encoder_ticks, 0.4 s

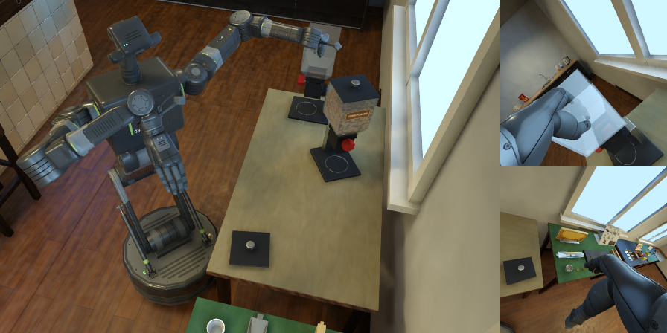R joints 115 29 -73 104 -98 103 -107, 427 -69 1298, 0 0 -100, 100 0 0, 96, tips 15 -12 123, 21 106 124, 4 106 125, -13 107 122, -28 104 102. L joints 65 118 -59 92 47 -102 90, 95 794 1201, -15 25 -96, 49 -82 -29, 0, tips 15 -40 124, 21 -54 125, 4 -52 125, -13 -50 121, -28 -51 109. Torso joints 366. Base. Camera 1162 -332 2193, -53 39 -75, 57 82 2
3359,2374,1213,3231,937,3220,829,96,15,-12,123,21,106,124,4,106,125,-13,107,122,-28,104,102,2784,3387,1377,3100,2584,886,3069,0,15,-40,124,21,-54,125,4,-52,125,-13,-50,121,-28,-51,109,366,0,0,2048

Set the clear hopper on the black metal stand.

3359,2374,1213,3231,937,3219,829,96,15,-12,123,21,106,124,4,106,125,-13,107,122,-28,104,102,2788,3391,1354,3113,2583,893,3088,0,14,-61,115,20,-44,120,4,-45,121,-12,-47,120,-28,-51,109,366,0,0,2048
